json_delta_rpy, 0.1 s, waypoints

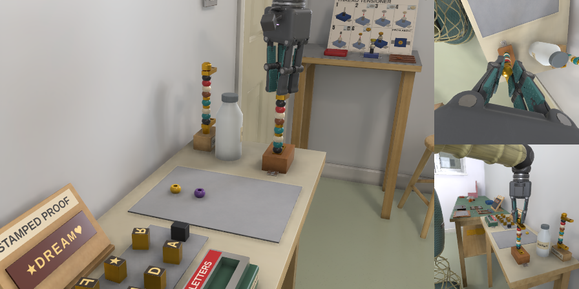R 612 -347 183, 0 1 -100, 90 -44 0, 19. Camera 327 518 399, 41 -83 -36, -89 -45 2

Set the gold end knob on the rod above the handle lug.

{"arm": {"position": {"x": 0.1, "y": 0.1, "z": -1.9}, "rotation": {"roll": 0.0, "pitch": 0.0, "yaw": 12.2}, "grip": 0.24}}
